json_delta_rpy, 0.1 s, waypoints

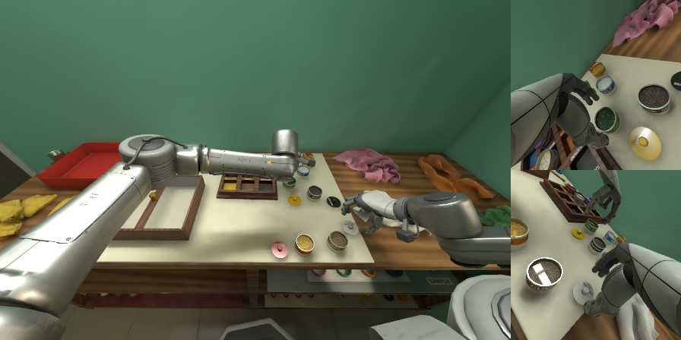R 388 -391 66, 6 2 -100, 96 28 7, 60, tips 12 13 134, 25 89 136, 6 88 136, -11 43 71. L 612 -236 87, 0 1 -100, -84 55 1, 71, tips 12 -8 134, 26 -94 135, 7 -94 135, -11 -43 71. Base. Camera 136 -17 565, 74 -11 -67, -16 -99 0

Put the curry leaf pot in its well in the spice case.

{"right": {"position": {"x": -1.6, "y": -0.2, "z": -3.8}, "rotation": {"roll": 0.3, "pitch": 0.4, "yaw": -0.7}, "thumb": {"thumb_x": 0.3, "thumb_y": 0.1, "thumb_z": 0.0}, "index": {"index_x": 0.9, "index_y": -0.3, "index_z": 0.0}, "ring": {"ring_x": -0.1, "ring_y": 0.7, "ring_z": -1.1}}, "left": {"position": {"x": 0.9, "y": -2.3, "z": -2.7}, "rotation": {"roll": -0.2, "pitch": -0.2, "yaw": 0.0}, "thumb": {"thumb_x": -0.4, "thumb_y": 0.1, "thumb_z": -0.1}, "index": {"index_x": 0.0, "index_y": -0.2, "index_z": 0.0}, "middle": {"middle_x": 0.0, "middle_y": -0.2, "middle_z": 0.0}, "ring": {"ring_x": 0.0, "ring_y": -0.5, "ring_z": 0.1}}, "base": {"forward": 0.4, "left": -0.4, "turn_left": 0.0}}
